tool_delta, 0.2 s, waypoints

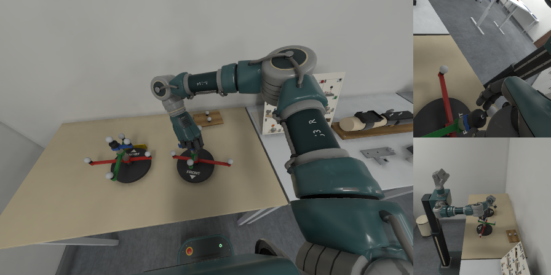R -52 445 313, -1 100 0, 58 1 -81, 37, tips 15 20 124, 23 73 125, 6 73 125, -10 40 66, -22 40 59. Base. Head -8 52. Camera 631, 0 79 61, 100 0 0

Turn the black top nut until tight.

R501499499500501441501t500500500i500501500m500501500r500500500l501499501 B500500500 E500500
